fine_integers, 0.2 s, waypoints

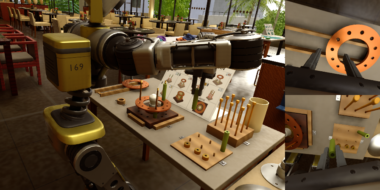R 382 -225 977, 0 0 -100, 37 -93 0, 17. L 462 400 834, 0 0 -100, 100 3 0, 61. Base. Camera -325 -745 1297, 58 72 -38, 79 -61 7
38157,-22537,97671,30857,5868,74,1700,46224,40036,83352,-21911,-22467,44,6062,0,0,0

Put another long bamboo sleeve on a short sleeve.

36759,-18152,100672,30906,5864,-44,0,46230,40029,83353,-21926,-22453,10,6062,8,0,1
